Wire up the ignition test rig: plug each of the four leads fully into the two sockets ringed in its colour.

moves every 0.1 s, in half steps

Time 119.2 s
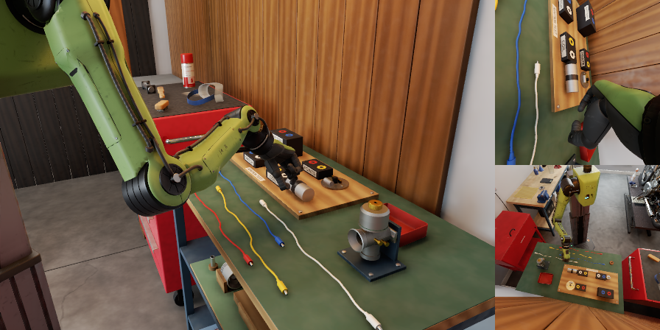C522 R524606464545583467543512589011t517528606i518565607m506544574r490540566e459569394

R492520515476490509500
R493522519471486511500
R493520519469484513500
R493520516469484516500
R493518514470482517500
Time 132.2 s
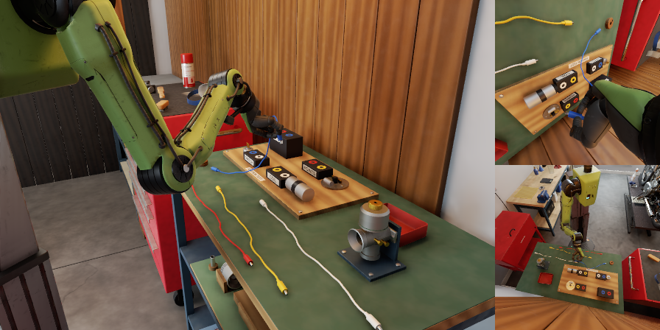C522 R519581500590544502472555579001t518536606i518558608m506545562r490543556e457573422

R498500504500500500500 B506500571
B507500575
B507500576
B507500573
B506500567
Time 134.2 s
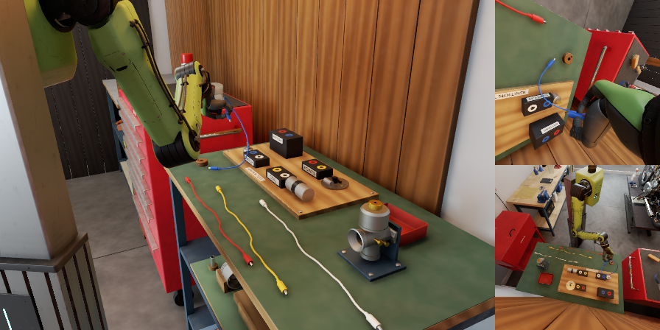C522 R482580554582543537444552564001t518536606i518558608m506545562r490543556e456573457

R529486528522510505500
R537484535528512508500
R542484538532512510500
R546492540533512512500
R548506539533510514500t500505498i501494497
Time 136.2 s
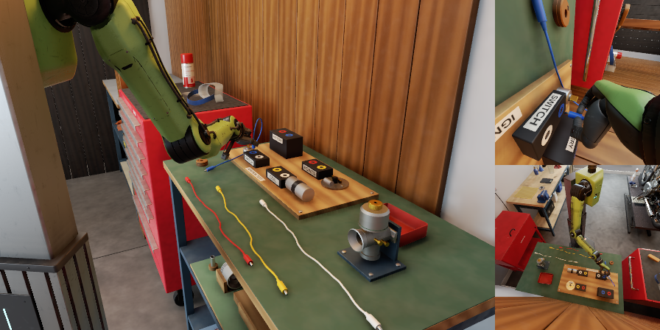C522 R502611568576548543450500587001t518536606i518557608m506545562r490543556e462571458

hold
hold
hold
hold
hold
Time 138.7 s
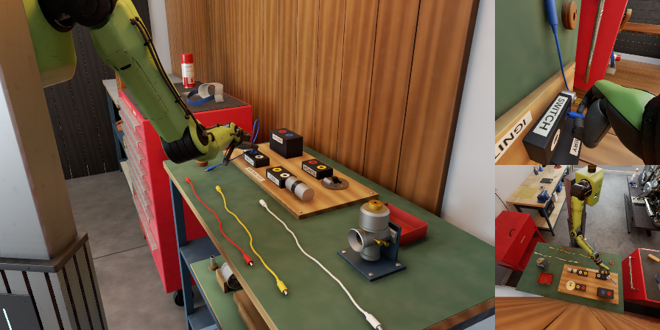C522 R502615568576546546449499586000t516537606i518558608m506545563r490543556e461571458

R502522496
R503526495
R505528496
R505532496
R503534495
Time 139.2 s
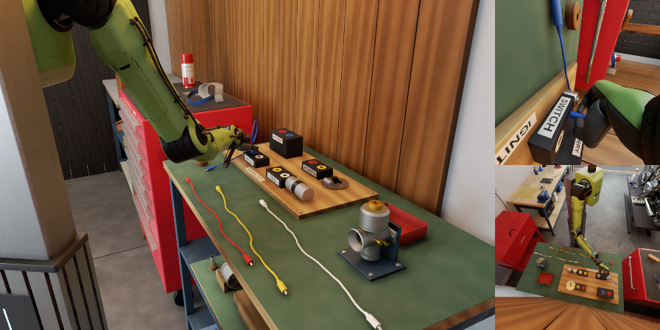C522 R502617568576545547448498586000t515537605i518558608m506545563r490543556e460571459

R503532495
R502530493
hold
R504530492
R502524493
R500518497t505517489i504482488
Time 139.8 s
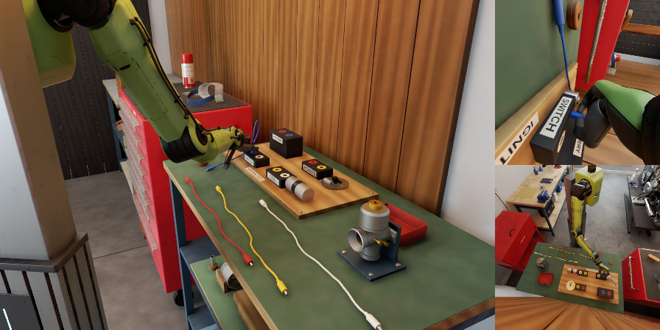C522 R502617568576545547448498586000t514538605i518558608m506545563r490543556e460571459

R500512497t502506497i502493497
R500506497t500499500i500501500
R500502500t500498500i500502500
R501496502t501500500i499500500
R500490503t500499500i499501500
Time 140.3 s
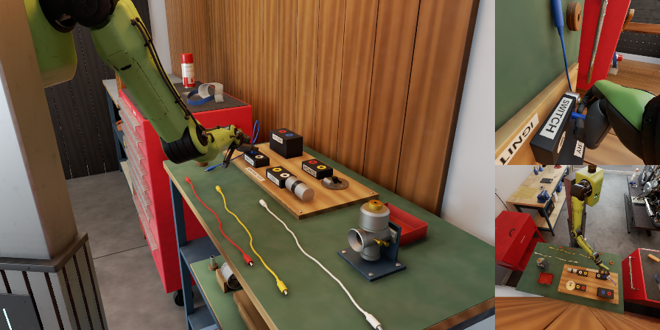C522 R501617568576547546449499586002t514536605i518560608m506545563r490543556e460571459

R501490502t500496502i500504500
Rt499495501i499504499
hold
R498500501t501499499i500501500m500499504r500498504
Rt502500500m500500506r500499505
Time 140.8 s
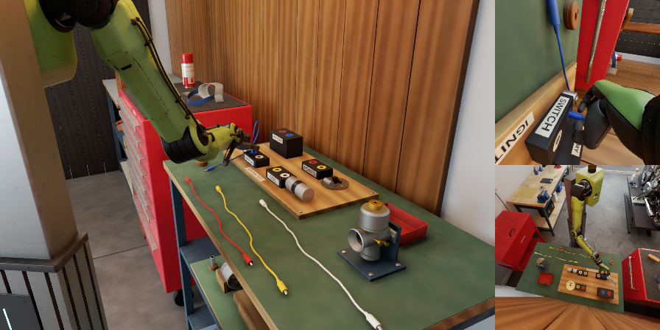C522 R502616569576547546449499586008t514531606i518564608m506545564r490543557e461571459

Rt503500500m500500506r500499505
Rt502499500m500500506r500499505
R491492495500498500500t502498500i500501499m500499505r500499505
R473478483500496500500t501498500m500499504r500499504
R453464469501494502500
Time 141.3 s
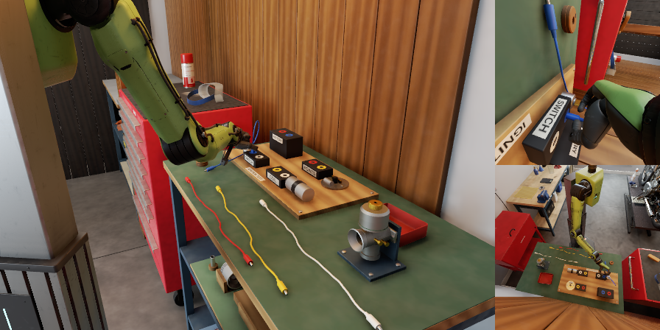C522 R499614567575547546448500585009t518530606i518564608m506544573r490541565e460572456

R437452459502494506500
R442460452500498513500
R462482448498504520500
R486504452495510522500
R503518463494512521500
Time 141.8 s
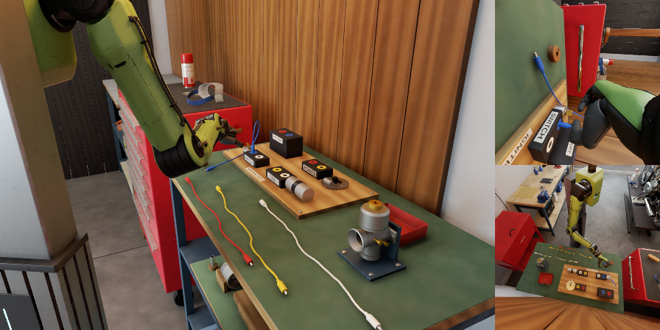C522 R488607555569556545449494586010t518529606i518565607m506544574r490541566e460572441

R508520478496510514500
R505512491
hold
hold
hold
B500500502
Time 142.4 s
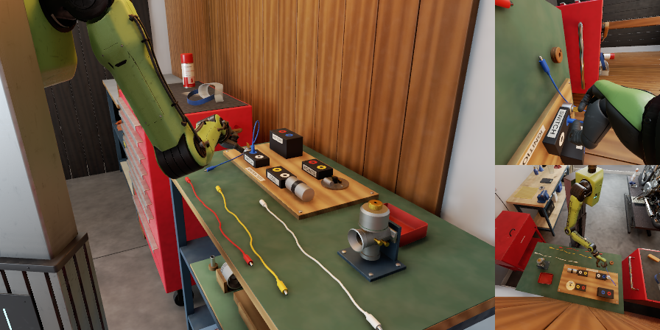C522 R489610552568561542453492588010t518529606i518565607m506544574r490541566e461572439

R500500500 B500500511
B500500527
R498500501 B500500546
R497500503 B500500559
R495500504500500500500 B500500566
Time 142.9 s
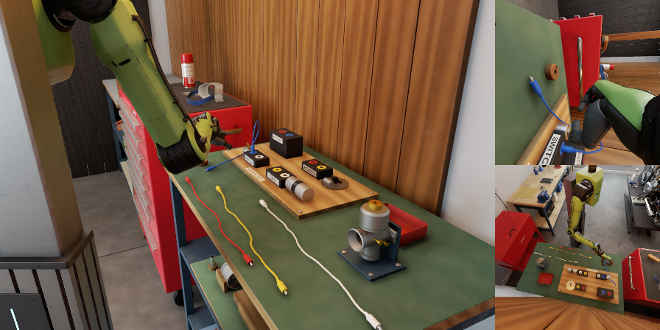C522 R474610563562561549443492582010t518529606i518565607m506544574r490541566e460572448

B500500564
B500500556
B500500541
R503500497 B500500522
hold
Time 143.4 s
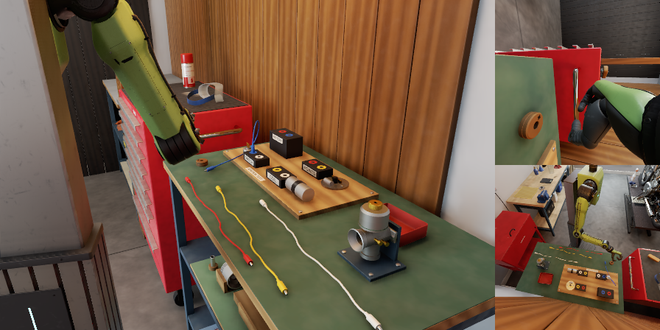C522 R450610577553561559430492571010t518529606i518565607m506544574r490541566e456572461

R503500497
hold
hold
hold
R507502505497506505500
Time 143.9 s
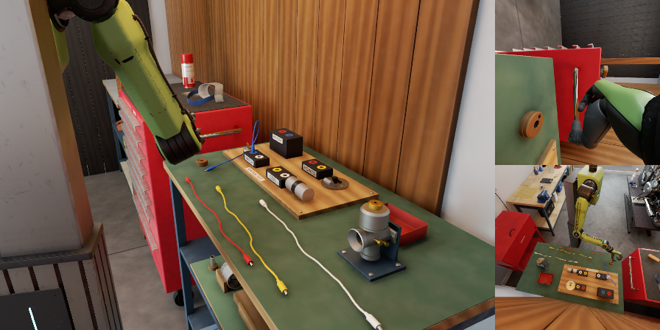C522 R450610577553561559430492571010t518529606i518565607m506544574r490541566e456572461

R516504507493514514500
R525506511490520519500
R527508511488524520500
R527508511489526522500
R527508511489528522500
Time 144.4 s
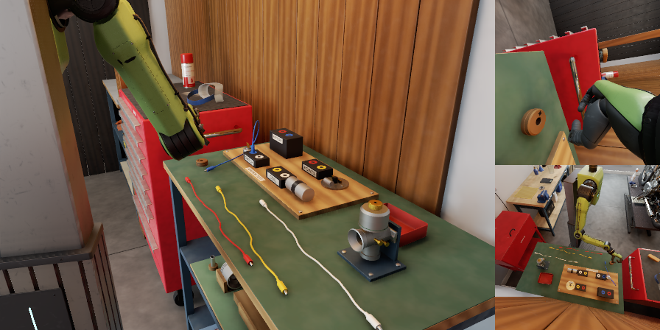C522 R456612579552573544445488583010t518529606i518565607m506544574r490541566e457571466

R528508508489530522500
R528508508489532522500
R526508507489532522500
R524506504491532520500
R523506502491532520500
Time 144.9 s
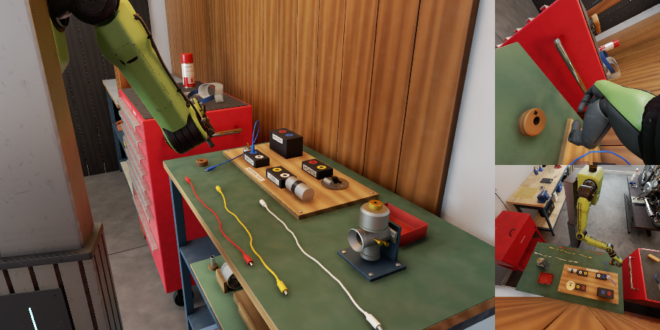C522 R463615579545586523473488596010t518529606i518565607m506544574r490541566e458569473

R521506501493532519500
R523506499491532518500
R522506498491532518500
R517504496493534516500
R516506494493534516500
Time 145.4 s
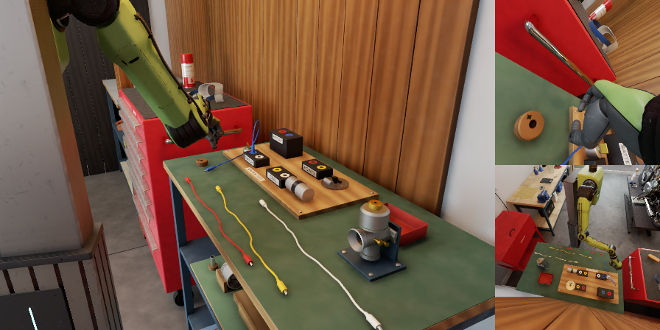C522 R467617578534594505504493600010t518529606i518565607m506544574r490541566e459568479

R513504494493534516500
R512504493493534516500
R511502491494534515500
R511504488494536515500
R509504490496536514500
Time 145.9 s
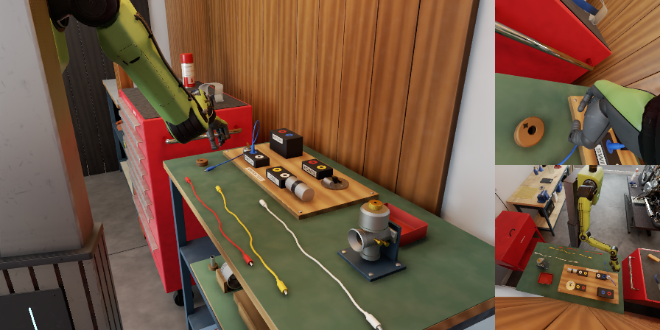C522 R470618576519598491535502594010t518529606i518565607m506544574r490541566e458566483

R507502489496536514500
R505502488495536512500
R505502488495536512500
R503500487496536511500
R501500486495536509500
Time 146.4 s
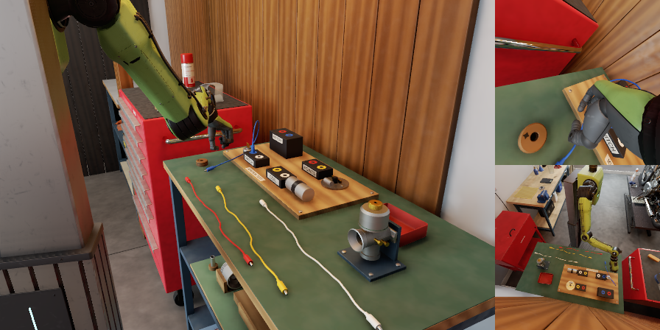C522 R471619572503599484563511577010t518529606i518565607m506544574r490541566e458565487

R501500486495536509500
R501498489495538509500
R500498487496538508500
R498496488495538507500
R498496488495538507500
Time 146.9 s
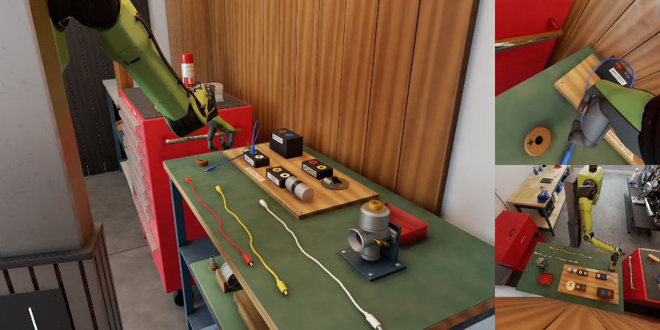C522 R470619569490598481584519552010t518529606i518565607m506544574r490541566e456564490

R498494491495534504500
R499498493497522503500
R500498497
hold
hold
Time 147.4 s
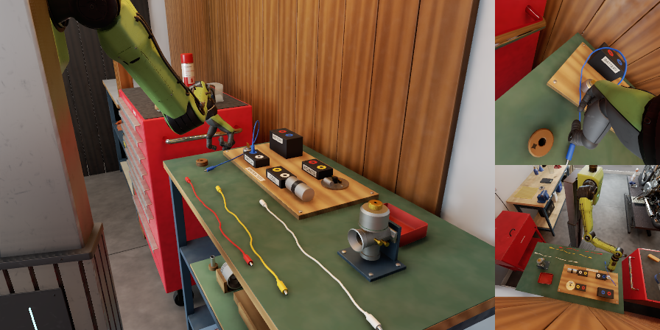C522 R470618568484597481591522536010t518529606i518565607m506544574r490541566e455564493

R500498497498514501500
R499496493497530503500
R496494493495538504500
R498494494494540502500
R501494494494540502500
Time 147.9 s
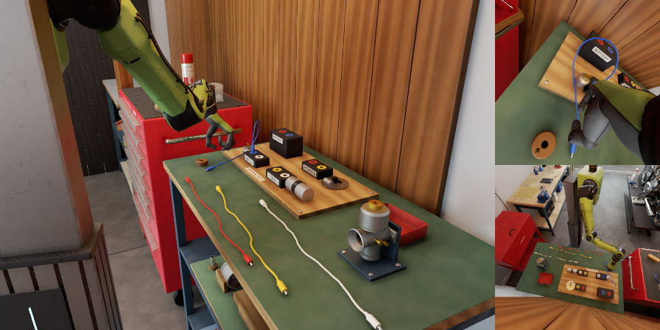C522 R469617566478596483596525513010t518529606i518565607m506544574r490541566e454562496

R501494494494538499500
R501494494494538499500
R502492496494538499500
R502492496493538498500
R502494496495538497500
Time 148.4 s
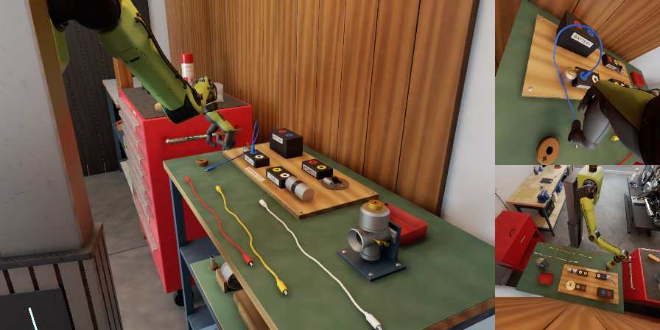C522 R469615566473595487595524478010t518529606i518565607m506544574r490541566e452559503

R502496496495538497500
R502496496493536495500
R503496495493536495500
R501498494492538494500
R499502493494538492500
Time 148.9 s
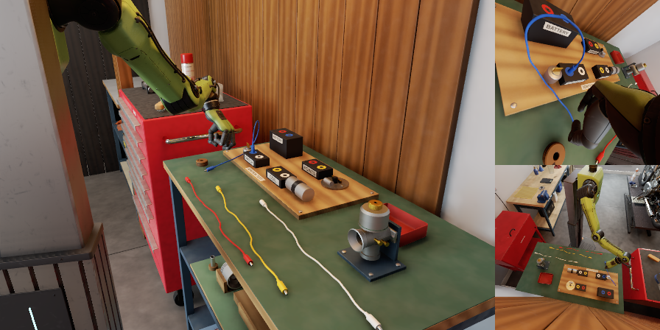C522 R470615565473596490582517446010t518529606i518565607m506544574r490541566e450554510

R497504490492536491500
R496506485492536491500
R493508485493536488500
R490514482494536487500
R486518477493534485500
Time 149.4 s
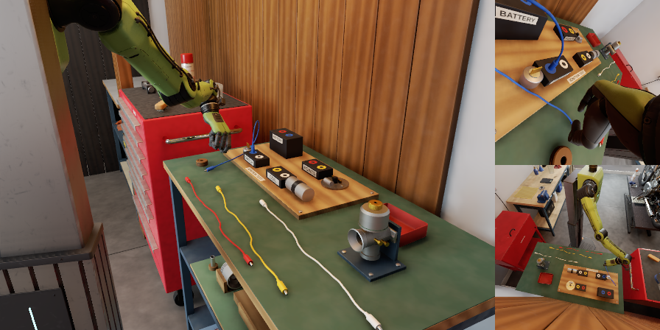C522 R468617561480598492561506421010t518529606i518565607m506544574r490541566e447550515

R484522474494532484500
R483524473494530484500
R484526472494526484500
R485522476497522487500
R493514485498512491500
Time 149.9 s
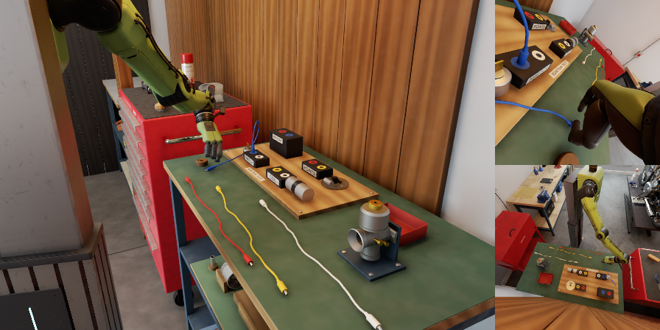C522 R465623555492599491540495408010t518529606i518565607m506544574r490541566e444551516

hold
R500500500
hold
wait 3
R496506498501498502500
R490514498503494503500
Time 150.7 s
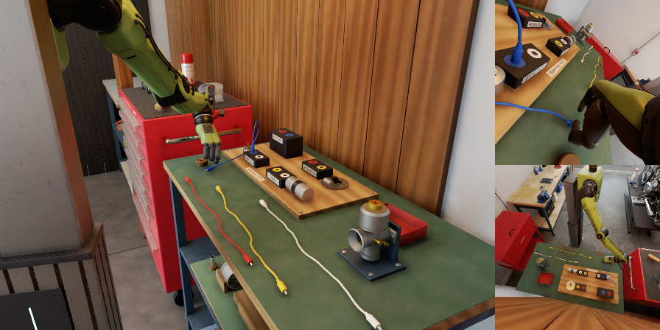C522 R464625554492599491539495408010t518529606i518565607m506544574r490541566e443551515

R489524496504492505500
R490526498505492503500
R493526498505494503500
R494524499504496502500t500501500
R497522500503498503500t500503499i500497499
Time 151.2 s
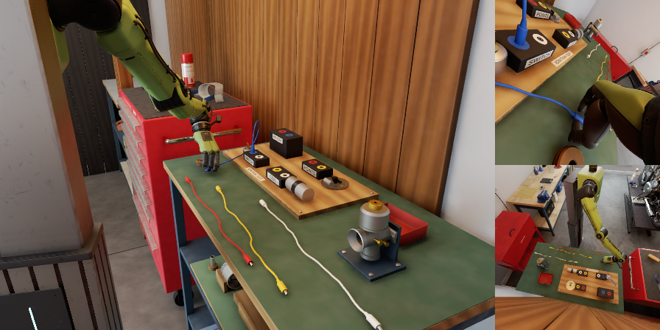C522 R462631554490599495544499410010t518530606i518565607m506544574r490541566e442554514

R500516500t500501500i500498500
R500508500t500504499i500497499
Rt501507497i501494498m500500497r500500497
Rt501509496i501492497
Rt501508497i501492498m500500497r500500497
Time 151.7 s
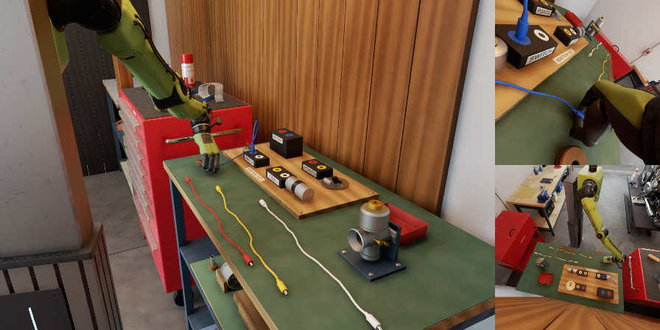C522 R462632554490599495544500410000t518536604i519560605m506544571r490541563e441553515

Rt500507498i501493498m500500497r500500497
Rm500500497
Rt500507497i501492497m500500497r500500497
Rt501508496i502491497m500500497r500501497
Rm500500497
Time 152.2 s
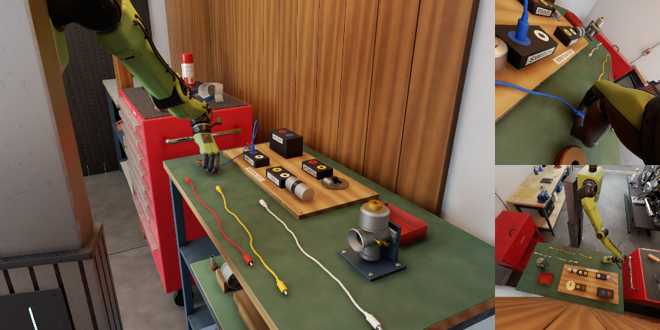C522 R462632554490599495544500410000t518538604i519559606m506544567r490541559e441553515

Rm500500497r500501497
hold
Rt501508496i501490496m500501498r500501498
hold
hold
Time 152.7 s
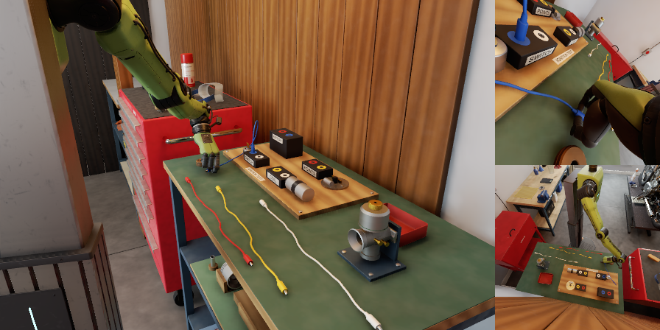C522 R462632553490599495544500410000t518537605i519559606m506545563r490543556e441553515

R498492501
R498476501496498501500
R501462502488496507500t501507497i501492496m500501499
R505454503483492514500t501503499i500495498
R511454507482486522500t501502499i500496498
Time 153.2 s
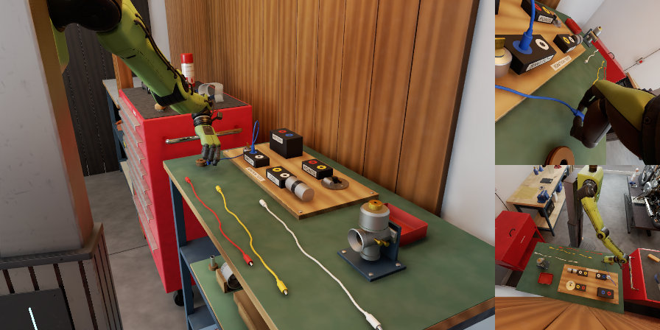C522 R462624554484598486548496413001t518536605i519559607m506545562r490543556e442551516

R513458510486482527500
R513466510489478527500
R510472509495476528500
R505480509498472525500t500505498
R503484513501470523500
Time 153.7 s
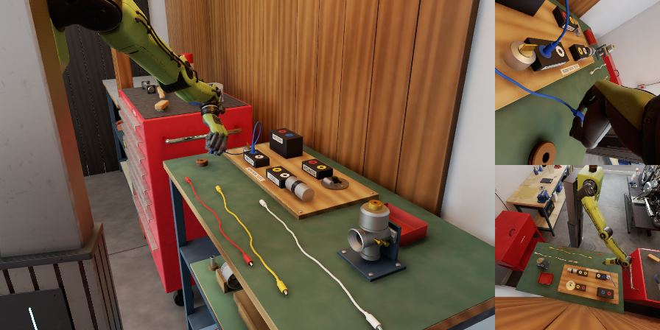C522 R464617556465590474567504425001t518536605i519559607m506546562r490543556e445542522

R502488514504470520500
R503490519507468521500
R502490522510468515500
R502490524513468513500
R503490526516468510500
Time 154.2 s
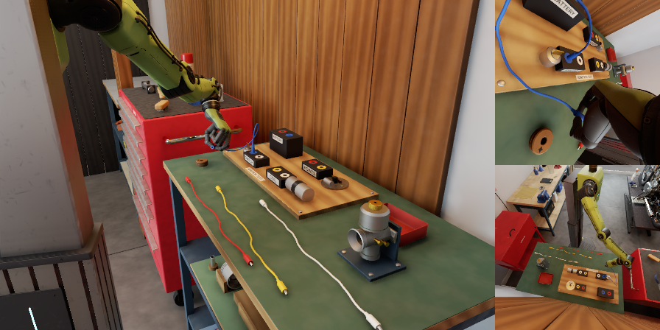C522 R465614561460587470583520448001t518536605i519559607m506546562r490543556e447546519

R503490526518468506500
R503488526520470502500
R502488524520472502500
R501490520516478500500
R502494514513484500500
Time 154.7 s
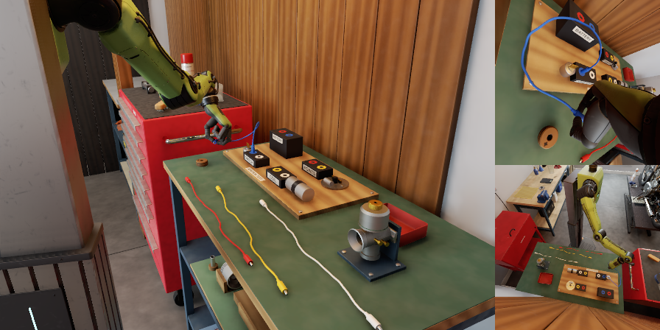C522 R466611567465590475592528474001t518536605i519559607m506546562r490543556e449552513

R499496508507490499500
hold
hold
hold
R500500500 B497500500
B487500500
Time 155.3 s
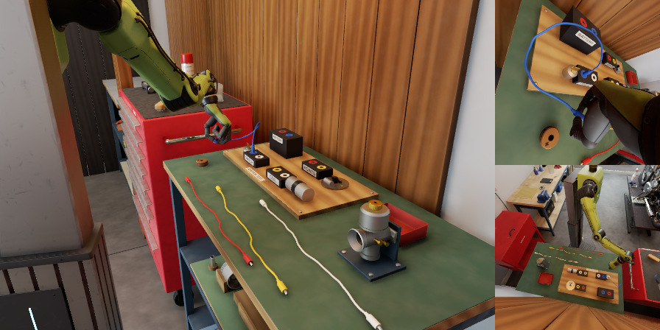C522 R466611568466591476593529477001t518536605i519559607m506546562r490543556e449553511

B472500500
B458500500
B447500500
B440500500
B437500500
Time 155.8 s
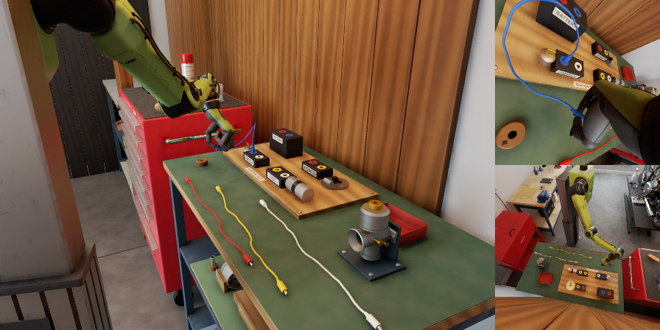C522 R469611546466591476593529477001t518536605i519559607m506546562r490543556e453553489

B439500500
B445500500
B453500500
B465500499
B480500499
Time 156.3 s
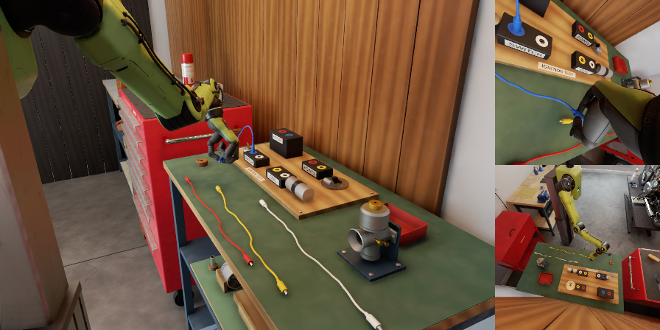C522 R474610519466591476593529477001t518536605i519559607m506546562r490543556e457553463

hold
hold
hold
hold
hold
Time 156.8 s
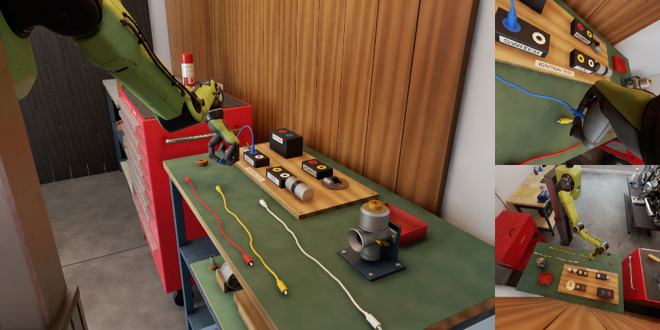C522 R474611518466591476593529477001t518536605i519559607m506546562r490543556e458553462

Rt501504499i501495498
hold
hold
R500502503500490503500
R501500502499480506500
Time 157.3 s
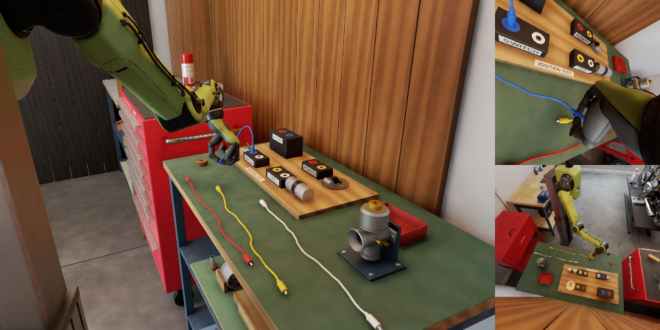C522 R474611518466591475593529479001t519536606i519558607m506546562r490543556e458553461

R503500503501472507500
R501502507501468507500
R502504509501464507500
R502504512502462506500
R502504512504462505500
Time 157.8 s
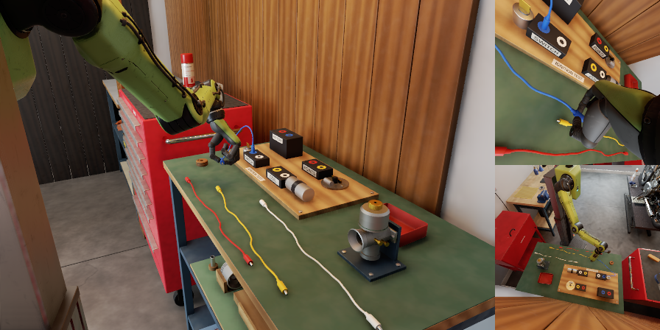C522 R475612519469589466593535507001t519536606i519558607m506546562r490543556e458554460

R502504512505462503500
R503504513507462502500
R503504516508462501500
R503506519512462498500
R503506519513464497500
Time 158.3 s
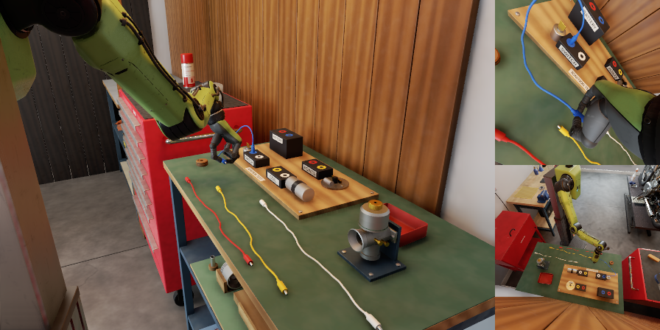C522 R476613523481591463585534540001t519536606i519558607m506546562r490543556e459556456

R503508519515464496500
R501508520516464494500
R501512520518466493500
R501514520518466493500
R500518518519466492500
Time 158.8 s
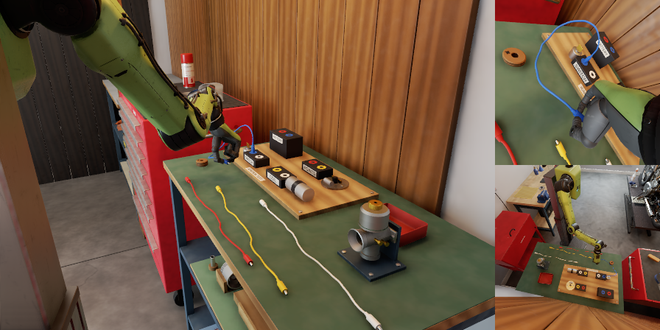C522 R478616528496596472569522569001t519536606i519558607m506546562r490543556e461560450

R498522517521468493500
R498532510521468493500
R498540507521468493500
R498544504521470493500t500505498i501495497
R498542501516476494500
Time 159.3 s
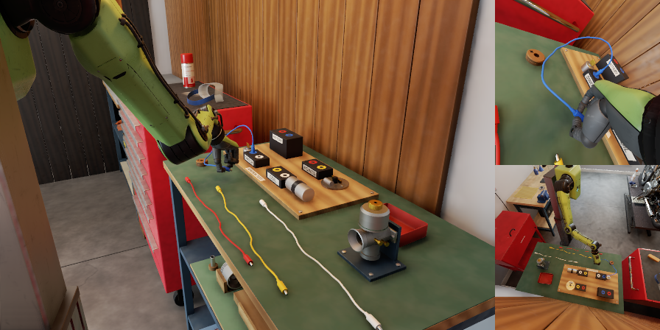C522 R478624532509599491547504588001t519536606i519558607m506546562r490543556e462565441

R497540500509484498500
R499538498
R498524501500498500500
hold
hold
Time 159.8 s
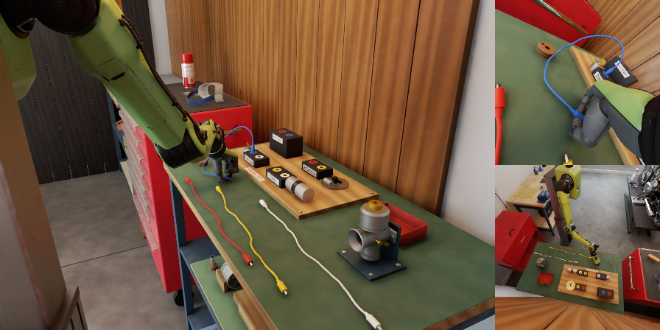C522 R478632532510599495540501592001t518536606i519558607m506546562r490543556e461566440

hold
R502500499500500500500t500502499i500498499
Rt500501500i500499500
R500500500t500498500i500501500
Rt500497501i500503500
